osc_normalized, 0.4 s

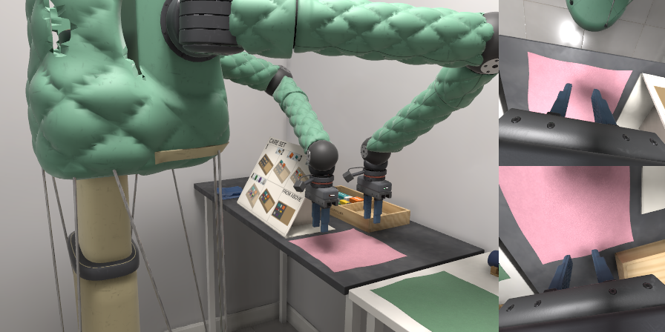R 660 -79 87, 0 1 -100, 8 100 1, 36. L 477 -64 86, 0 0 -100, 8 100 0, 36. Base. Camera -260 -1079 537, 44 87 -21, 89 -45 -1

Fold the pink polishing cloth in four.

[0.000, 0.002, -0.064, 0.000, 0.000, 0.000, 0.35, 0.000, -0.004, -0.063, -0.007, 0.000, 0.007, 0.34, 0.000, 0.000, 0.000]
